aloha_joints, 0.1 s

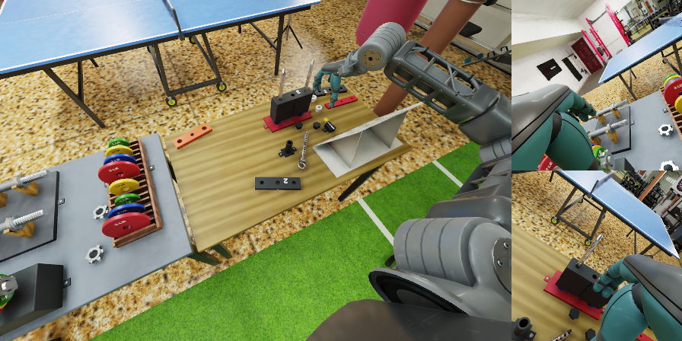R joints 109 106 -99 110 71 -69 29, 428 -603 327, -2 0 -100, 92 -40 -2, 78, tips 15 0 125, 24 93 125, 7 93 125, -10 40 66. L joints -9 76 18 137 45 -61 48, 499 341 366, 39 -1 -92, -92 0 -39, 96, tips 15 12 123, 21 -106 124, 4 -106 125, -13 -107 122. Torso joints 373. Base. Head -45 60. Camera 207 -47 760, 35 -35 -87, -71 -71 0
[-0.162, 1.325, 0.312, 2.386, 0.779, -1.073, 0.839, 1.00, 0.015, 0.012, 0.123, 0.021, -0.106, 0.124, 0.004, -0.106, 0.125, -0.013, -0.107, 0.122, 1.907, 1.856, -1.731, 1.920, 1.241, -1.200, 0.507, 0.81, 0.015, 0.000, 0.125, 0.024, 0.093, 0.125, 0.007, 0.093, 0.125, -0.010, 0.040, 0.066, 0.373, 0.000, 0.000, 0.000, -0.787, 1.048]

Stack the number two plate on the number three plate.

[-0.161, 1.325, 0.313, 2.386, 0.780, -1.073, 0.838, 1.00, 0.015, 0.012, 0.123, 0.021, -0.106, 0.124, 0.004, -0.106, 0.125, -0.013, -0.107, 0.122, 1.875, 1.880, -1.822, 2.053, 1.109, -1.151, 0.725, 0.81, 0.015, 0.000, 0.125, 0.024, 0.093, 0.125, 0.007, 0.093, 0.125, -0.010, 0.040, 0.066, 0.372, 0.000, 0.000, 0.000, -0.788, 1.048]
